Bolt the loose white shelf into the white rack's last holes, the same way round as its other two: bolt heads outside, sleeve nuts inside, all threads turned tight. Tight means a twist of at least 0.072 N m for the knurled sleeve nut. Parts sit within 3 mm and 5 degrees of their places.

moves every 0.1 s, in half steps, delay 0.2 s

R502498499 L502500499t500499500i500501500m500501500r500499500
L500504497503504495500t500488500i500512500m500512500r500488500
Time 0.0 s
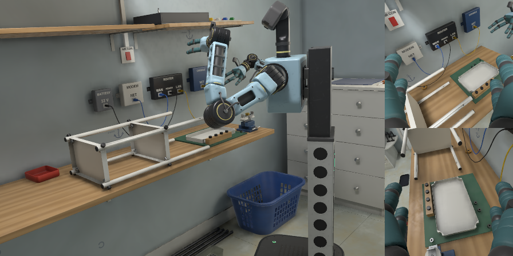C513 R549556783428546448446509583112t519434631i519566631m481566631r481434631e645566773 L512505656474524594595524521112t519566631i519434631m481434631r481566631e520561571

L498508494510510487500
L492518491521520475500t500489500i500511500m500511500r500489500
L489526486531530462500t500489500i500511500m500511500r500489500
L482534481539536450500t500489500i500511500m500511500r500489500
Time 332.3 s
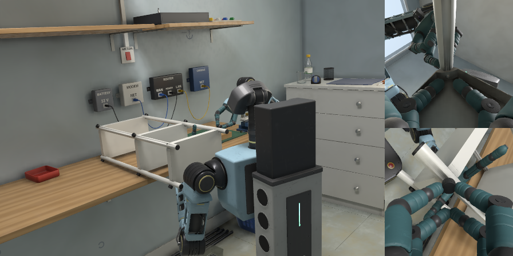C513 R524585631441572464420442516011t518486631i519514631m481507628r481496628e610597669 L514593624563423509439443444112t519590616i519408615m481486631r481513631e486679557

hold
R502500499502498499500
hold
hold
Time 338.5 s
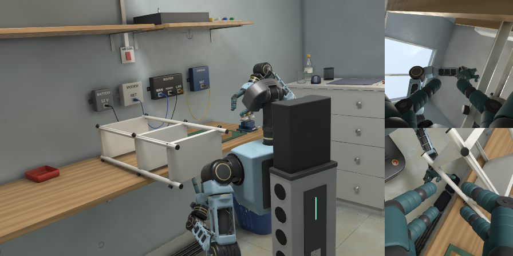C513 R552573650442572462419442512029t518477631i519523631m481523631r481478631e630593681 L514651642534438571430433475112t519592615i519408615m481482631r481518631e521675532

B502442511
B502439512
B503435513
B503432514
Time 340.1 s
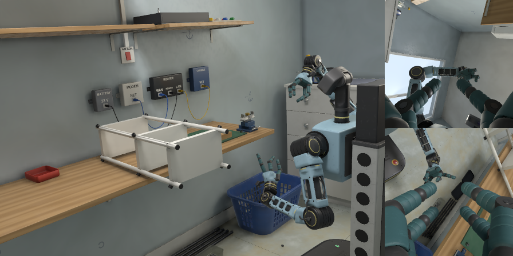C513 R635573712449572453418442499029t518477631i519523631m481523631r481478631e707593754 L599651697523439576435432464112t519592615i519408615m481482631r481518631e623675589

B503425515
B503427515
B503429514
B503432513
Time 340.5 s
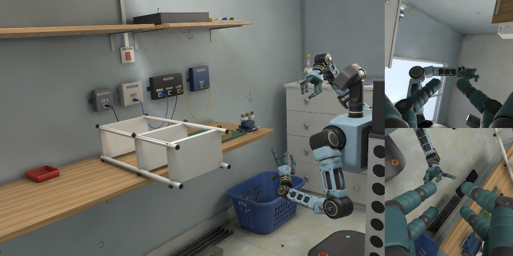C513 R655573730451572451418442496029t518477631i519523631m481523631r481478631e725593776 L620651714519439576437433462112t519592615i519408615m481482631r481518631e649675607

B503435513
B502438512
B502442512
B502446511
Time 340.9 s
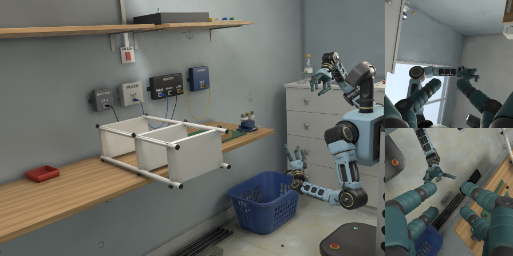C513 R672573747453572449419442493029t518477631i519523631m481523631r481478631e740593795 L638651730517439577438432459112t519592615i519408615m481482631r481518631e670675624

B502450510
B501454509
B501458508
B501463507
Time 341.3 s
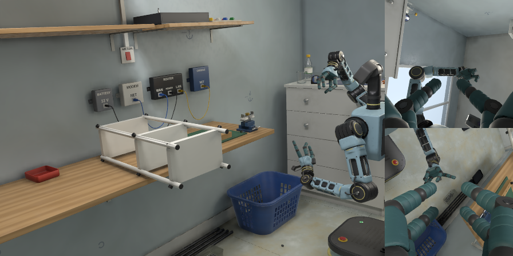C513 R683573759454572448419442491029t518477631i519523631m481523631r481478631e752593810 L650651741514439578439432458112t519592615i519408615m481482631r481518631e687675638

B501468506
B501474506
B501479505
B501484503
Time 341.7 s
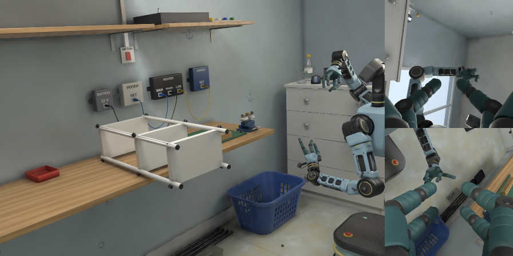C513 R692573769455572447419442489029t518477631i519523631m481523631r481478631e759593821 L659651750513439578440432457112t519592615i519408615m481482631r481518631e697675647

B500489502
B500494501
hold
hold
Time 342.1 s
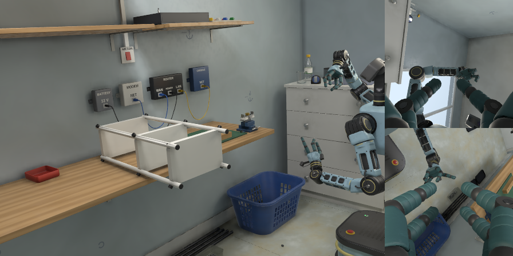C513 R696573773456572447419442488029t518477631i519523631m481523631r481478631e761593824 L663651754512439578441432456112t519592615i519408615m481482631r481518631e701675650

hold
hold
hold
R502500499 L502500499
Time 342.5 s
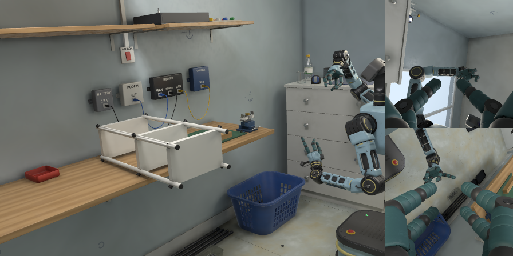C513 R696573772456572447419442488029t518477631i519523631m481523631r481478631e761593824 L663651754512439578441433456112t519592615i519408615m481482631r481518631e701675650

R502506499 L502506499
R502514499e500514500 L502514499e500514500
R502524499e500526500 L502524499e500528500
R500536497e499538498 L500536500e500542500
R500548497e499550498 L499548498e500550500
R500560497e501558502 L499560498e498556501
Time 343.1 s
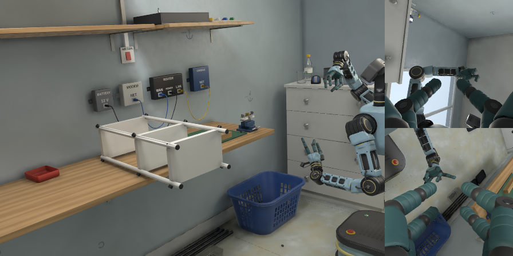C513 R696575772456572447419442488029t518477631i519523631m481523631r481478631e762596825 L663654754512439578441433456112t519592615i519408615m481482631r481518631e701678650

R502570499e503568503 L502570499e500558503
R502566499e503566503 L502566499e500558503
R502562499e501562502 L502562499e501558502
R502558499e500558500 L502558499e500558500
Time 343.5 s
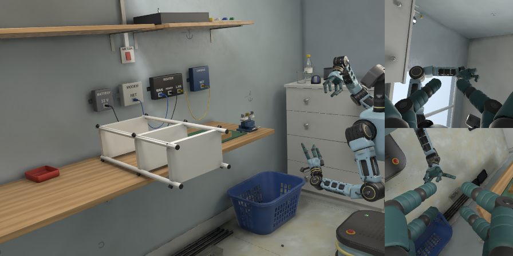C513 R696586772456572447419442488029t518477631i519523631m481523631r481478631e762605825 L663664754512438578441433456112t519592615i519408615m481482631r481518631e701687650

R502558499e500558500 L500558500e500558500
R502554499e499556498 L500556500e500558500
R502556499e500558500 L500556500e498558501
R500554497e499556498 L502554499e500558500
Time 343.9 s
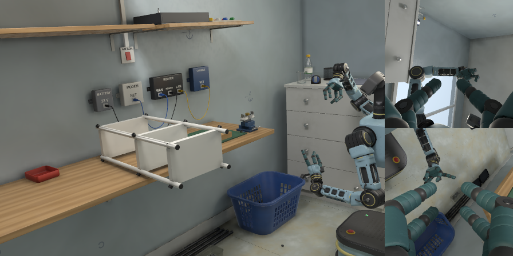C513 R696595772456572447419442488029t518477631i519523631m481523631r481478631e762614825 L663673754512439578441433456112t519592615i519408615m481482631r481518631e701696650

R500558497e500558500 L502556499e500558500
R500556497e500558500 L502556499e499558498
R502560499e500560500 L500560497e500558500
R502558499e500560500 L499558498e500558500
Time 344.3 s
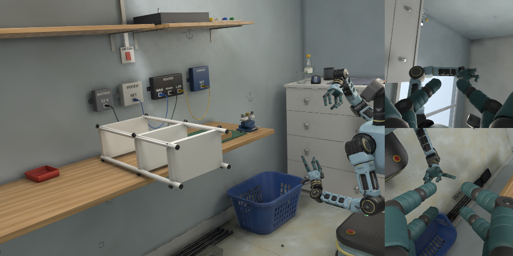C513 R696604772456572447419442488029t518477631i519523631m481523631r481478631e762623825 L663682754512438578441433456112t519592615i519408615m481482631r481518631e701704650

R502556499e500558500 L500556500e500558500
R502556499e500558500 L500556500e500558500
R502554499e499556498 L502554499e500558500
R502556499e499558498 L502556499e500558500
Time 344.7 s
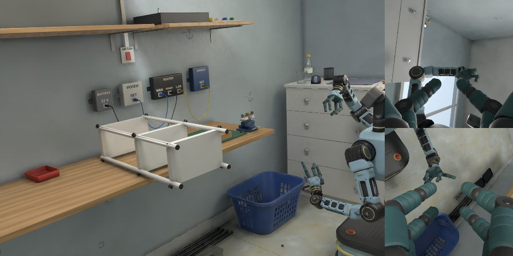C513 R696612772456572447419442488029t518477631i519523631m481523631r481478631e762632825 L663690754512439578441433456112t519592615i519408615m481482631r481518631e701713650

R502556499e499558498 L502556499e500558500
R500558497e500558500 L502558499e500558500
R500556497e500558500 L500556500e500558500
R500558500e500558500 L500558500e500558500
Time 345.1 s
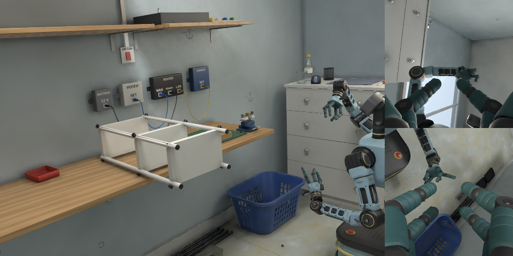C513 R696620772456572447419442488029t518477631i519523631m481523631r481478631e762641825 L663699754512439578441433456112t519592615i519408615m481482631r481518631e701722650

R502556499e500558500 L500556500e500558500
R502556499e500558500 L502558499e499558498
R502556499e499558498 L502556499e499558498
R502556499e499558498 L502556499e499558498
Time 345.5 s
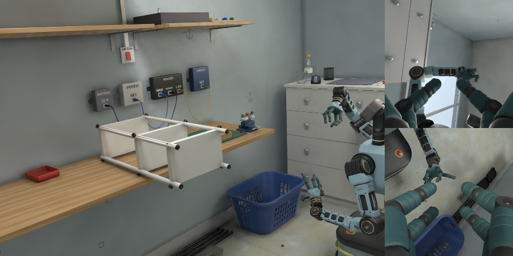C513 R696629772456572447419442488029t518477631i519523631m481523631r481478631e762650825 L663708754512439578441433456112t519592615i519408615m481482631r481518631e701731650

R500552500e496554498 L500550500e499558498
R500542500e495548497 L499542498e499556498
R500530497e496536498 L499532498e499542498
R500518497 Le500526500
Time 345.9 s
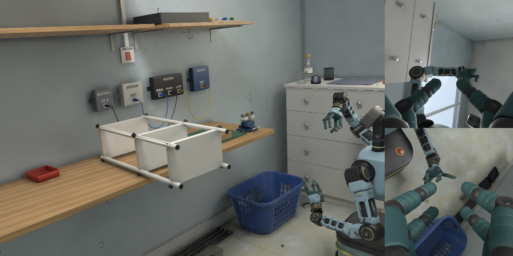C513 R696639772456572447419442488029t518477631i519523631m481523631r481478631e762658825 L663717754512439578441433456112t519592615i519408615m481482631r481518631e701740650

hold
hold
hold
hold
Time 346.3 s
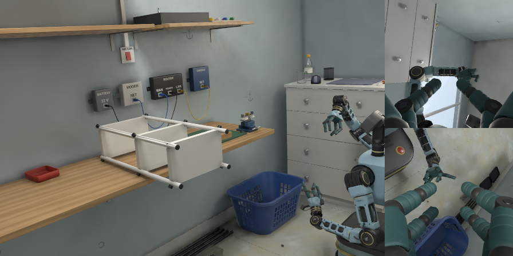C513 R696641772456572447419442488029t518477631i519523631m481523631r481478631e761661824 L663719754512439578441433456112t519592615i519408615m481482631r481518631e701743650

L491502515491494505500
L481506531479486509500
L468514555464476516500
L456526572452466521500
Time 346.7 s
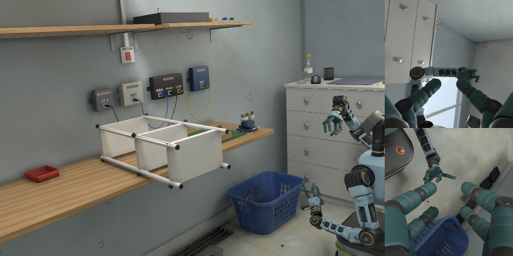C513 R696641772456572447419442488029t518477631i519523631m481523631r481478631e761661824 L661720756511443582444429458112t519592615i519408615m481482631r481518631e700743650

L449542580446458526500
L449558580443454528500
L451574576446456532500
L455584571448462537500
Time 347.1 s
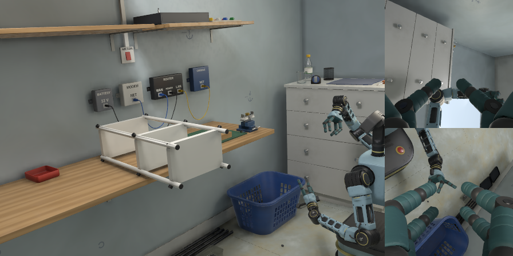C513 R696641772456572447419442488029t518477631i519523631m481523631r481478631e761661824 L654727769499468595462412470112t519592615i519408615m481482631r481518631e694744651

L457586561453472541500
L459582551457480543500
L462574539463488543500
L466568531466494544500
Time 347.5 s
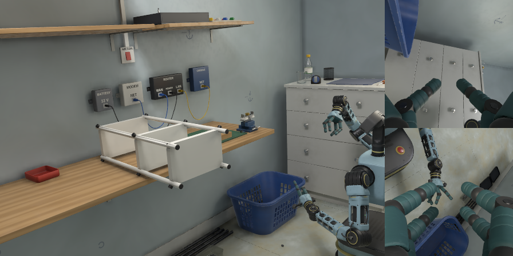C513 R696641772456572447419442488029t518477631i519523631m481523631r481478631e761661824 L647740779489490599485402488112t519592615i519408615m481482631r481518631e683744653

L468562524467500545500
L467558519468502547500
L466556515468504549500
L465556511468504549500
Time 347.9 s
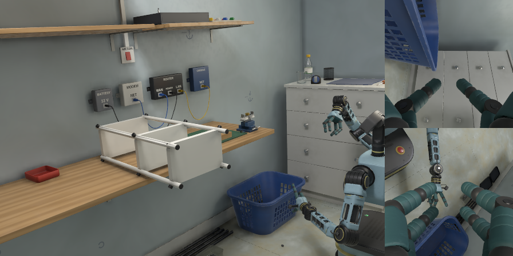C513 R696641772456572447419442488029t518477631i519523631m481523631r481478631e761661824 L643749783489502599506400503112t519592615i519408615m481482631r481518631e667740655

L463558505467502551500
L459560500465500552500
L459564497462498554500
L458568496460494556500
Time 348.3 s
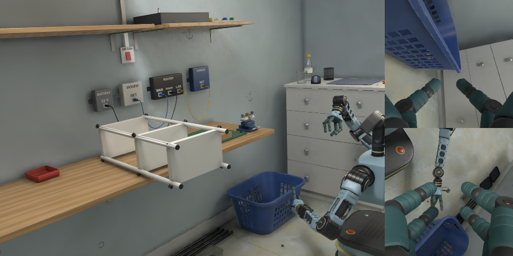C513 R696641772456572447419442488029t518477631i519523631m481523631r481478631e761661824 L639757785488515598532407518112t519592615i519408615m481482631r481518631e647728658

L458570493456490560500
L458572490454486561500
L460570486451484563500
L465566485451482563500
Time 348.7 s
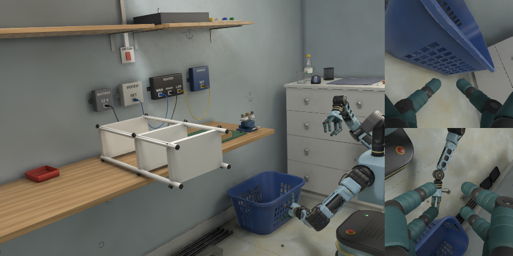C513 R696641772456572447419442488029t518477631i519523631m481523631r481478631e761661824 L631770785474531592560431540112t519592615i519408615m481482631r481518631e638720665

L468558483451480566500
L471550480452478565500
L474542478452478565500
L478538477457478561500
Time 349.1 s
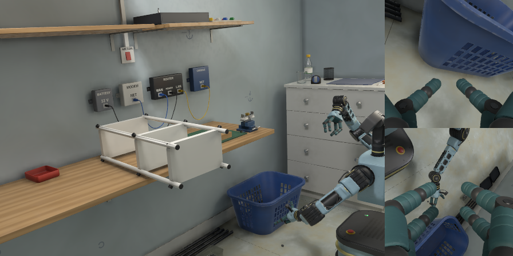C513 R696641772456572447419442488029t518477631i519523631m481523631r481478631e761661824 L625778782455539581572462558112t519592615i519408615m481482631r481518631e636719673

L485548479465484549500
L493560485477488535500
L496562493
L500556497
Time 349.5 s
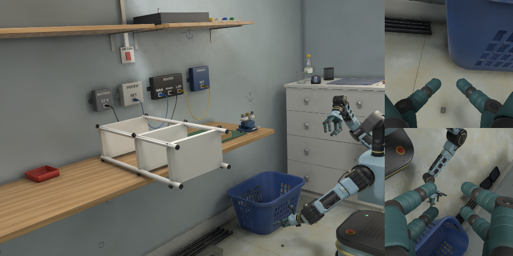C513 R696641772456572447419442488029t518477631i519523631m481523631r481478631e761661824 L622787778436538567572497570112t519592615i519408615m481482631r481518631e639723680

L502538499
hold
hold
hold
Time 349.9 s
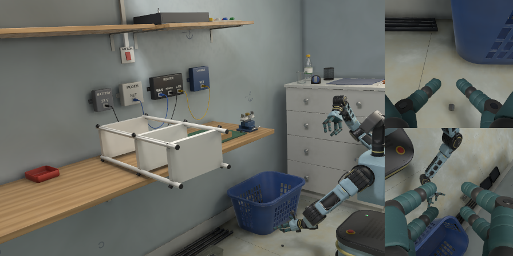C513 R696641772456572447419442488029t518477631i519523631m481523631r481478631e761661824 L622793778435537566571500570112t519592615i519408615m481482631r481518631e642726683

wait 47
L498498501
hold
hold
hold
hold
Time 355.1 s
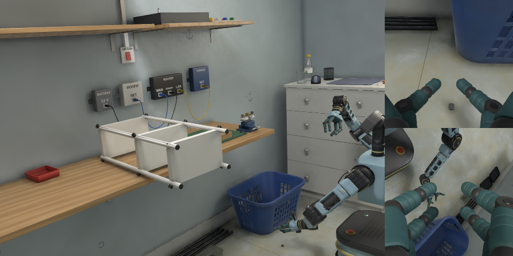C513 R696641772456572447419442488029t518477631i519523631m481523631r481478631e761661824 L622793778435537566571500570112t519592615i519408615m481482631r481518631e642726683

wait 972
R502504499 L500504500
R502518499e500518500 L500516500e502520499
R502536499e500538500 L500536500e503538500
R500554500e501554502 L500554500e503554500
R500564500e503564503 L500566500e504562505
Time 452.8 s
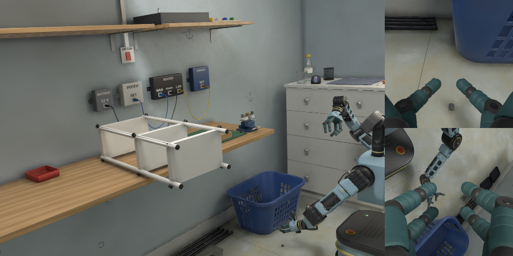C513 R696643772456572447419442488029t518477631i519523631m481523631r481478631e762663825 L621795778435537566571500570112t519592615i519408615m481482631r481518631e643729683

R502566499e503564503 L500566500e504562505
R502558499e500560500 L502558499e501558502
R502542499e496546498 L500540500e495550497
hold
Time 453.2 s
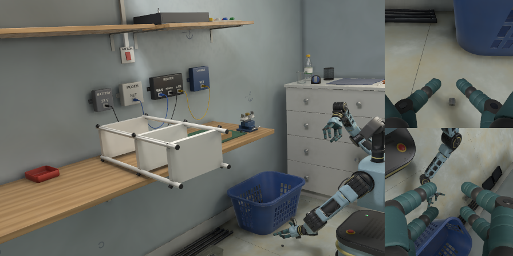C513 R696653772456572447419442488029t518477631i519523631m481523631r481478631e762672825 L621805779435537566571500570112t519592615i519408615m481482631r481518631e643738683

hold
hold
R502500499
hold
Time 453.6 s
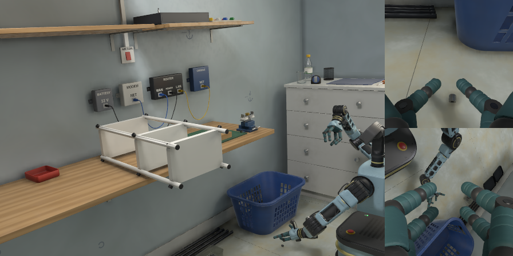C513 R696656772456572447419442488029t518477631i519523631m481523631r481478631e761676824 L621808779435537566571500570112t519592615i519408615m481482631r481518631e642742683

hold
L503510500500502500500
L503524503500504500500
L505542506500506500500
L506556508500508500500
L506560508
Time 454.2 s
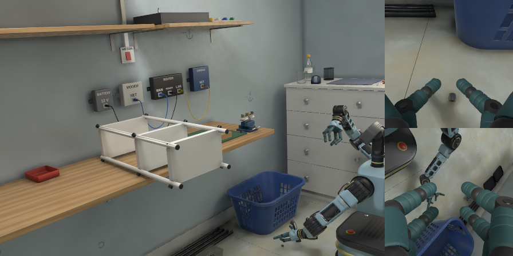C513 R696656772456572447419442488029t518477631i519523631m481523631r481478631e761676824 L622812779436537567572500569112t519592615i519408615m481482631r481518631e643743684

L505556506498506501500
L503544503
L503532500
L500518500
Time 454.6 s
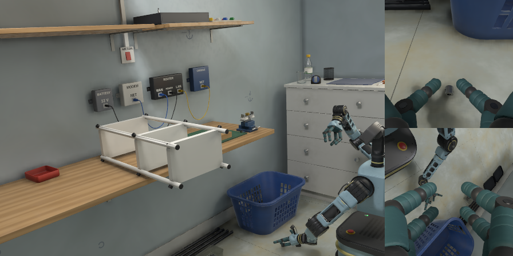C513 R696656772456572447419442488029t518477631i519523631m481523631r481478631e761676824 L623820780438537569574500567112t519592615i519408615m481482631r481518631e648746688

hold
hold
hold
hold
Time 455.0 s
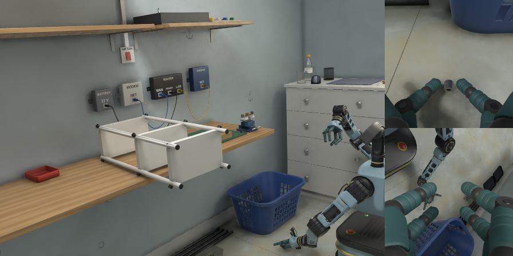C513 R696656772456572447419442488029t518477631i519523631m481523631r481478631e761676824 L623822780438538569574501567112t519592615i519408615m481482631r481518631e649747689

L500504500
L500510500
L500514500
L502514499
L502510499
L502508499
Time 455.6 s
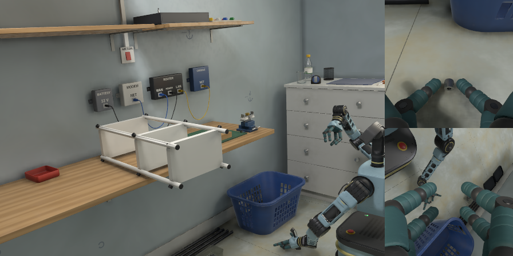C513 R696656772456572447419442488029t518477631i519523631m481523631r481478631e761676824 L623824780438538569574501567112t519592615i519408615m481482631r481518631e651748690

hold
L500504500
hold
Lr500500501
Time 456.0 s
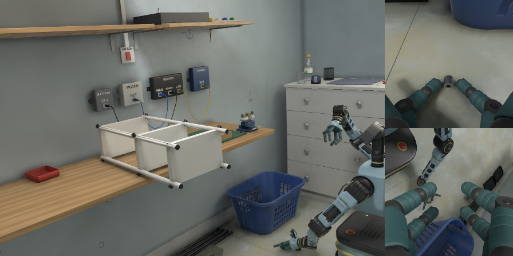C513 R696656772456572447419442488029t518477631i519523631m481523631r481478631e761676824 L623825780438537569574500567112t519592615i519408615m481482631r481518631e652748691

hold
Lr500501501
Lm500501500
Lr500502501
Lm500502501
L497502500r500503501
hold
Lm500500499r500501500
Lm500499499
Lm500498498r500500499
Lm500498498
hold
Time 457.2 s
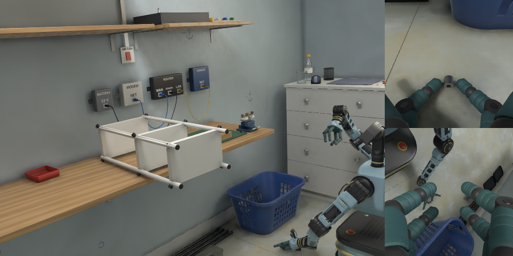C513 R696656772456572447419442488029t518477631i519523631m481523631r481478631e761676824 L623825780438537569575500567112t519592615i519408615m481482630r481518630e651748691

Lm500499500r500500501
Lm500508501
Lm500508502r500492502
hold
Lm500506501r500492501
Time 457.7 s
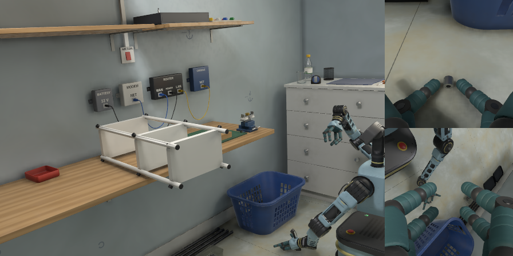C513 R696656772456572447419442488029t518477631i519523631m481523631r481478631e761676824 L623825780438537569575500567112t519592615i519408615m481483630r481518631e651748691

Lm500503500r500491500
Lm500503499r500488498
Lm500504498r500485496
Lr500484493
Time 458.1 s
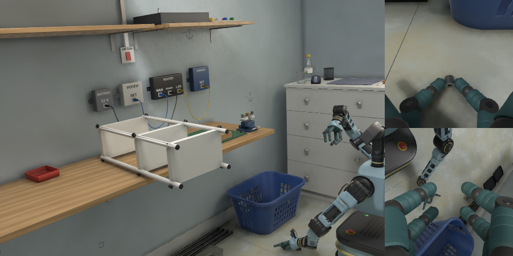C513 R696656772456572447419442488029t518477631i519523631m481523631r481478631e762676824 L623825780438537569575500566112t519592615i519408615m481488632r481514634e651748690

Lm500506497r500486494
Lm500508496r500488495
Lm500510495r500490495
L497502497m500511495r500492495
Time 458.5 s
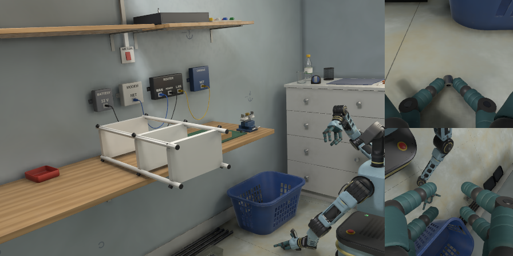C513 R696656772456572447419442488029t518477631i519523631m481523631r481478631e761676824 L623825781438537569575500567112t519592615i519408615m481487632r481512633e651748691

Lm500512495r500493496
Lm500512496r500491495
Lm500511497r500488494
L502500499500500500500m500510498r500486494
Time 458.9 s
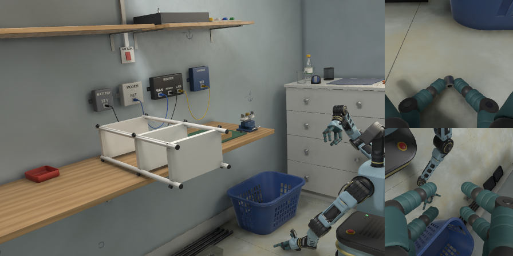C513 R696656772456572447419442488029t518477631i519523631m481523631r481478631e761676824 L622825780438537569574500567112t519592615i519408615m481490630r481514632e651748691

L502494499m500509498r500482493
L502486499m500509498r500483493
L499474498m500509497
L499466498m500511495r500484494
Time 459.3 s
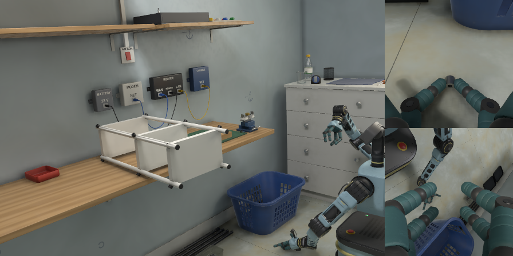C513 R696656772456572447419442488029t518477631i519523631m481523631r481478631e761676824 L623825780438537569574500567112t519592615i519408615m481488632r481512631e651748690

L500458500m500510495
L500458500
L501466502
hold
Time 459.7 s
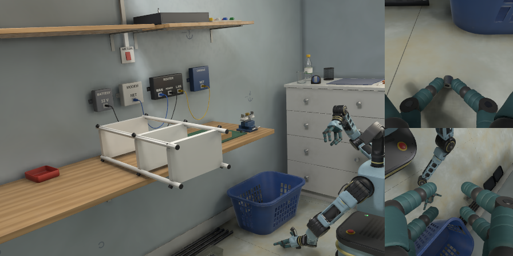C513 R696656772456572447419442488029t518477631i519523631m481523631r481478631e761676824 L623819780438538569574500567112t519592615i519408615m481485633r481509631e647746687

L500490500
hold
hold
hold
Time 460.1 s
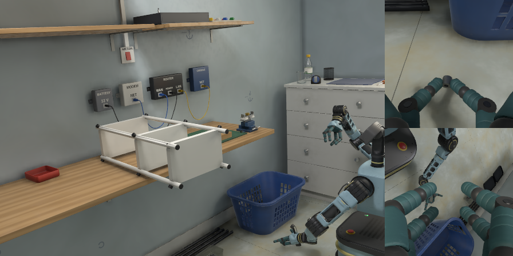C513 R696656772456572447419442488029t518477631i519523631m481523631r481478631e761676824 L623816780438537569574500567112t519592615i519408615m481485633r481509631e646745686

R499502496 L500486500
R498506494500498497500 L503472500502500499500
L513458503504500492500
L527450504508500481500
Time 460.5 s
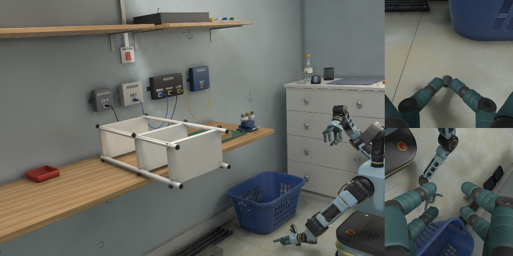C513 R696656772456572447419442488029t518477631i519523631m481523631r481478631e761676824 L623815780438537569574500567112t519592615i519408615m481485633r481509631e645744685

L550454508515500465500
L574462512522502448500
L593470512529504435500
L600472508531504428500
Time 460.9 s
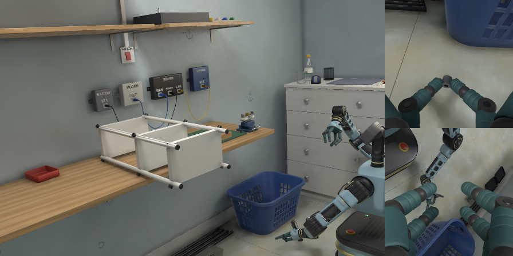C513 R696657772457573446419443488029t518477631i519523631m481523631r481478631e761676824 L629808781444542571573485566112t519592615i519408615m481485633r481509631e642742681

L602470504532506425500
L602466499532506425500
L602462492533506427500
L597460485531506428500
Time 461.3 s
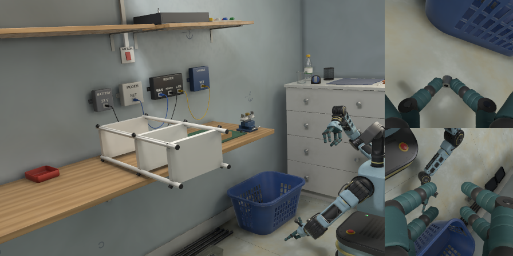C513 R696657772457573446419443488029t518477631i519523631m481523631r481478631e761676824 L647803782466548581559444558112t519592615i519408615m481485633r481509631e642741675

L583462481528504436500
L564468481522504448500
L540478485515502467500
hold
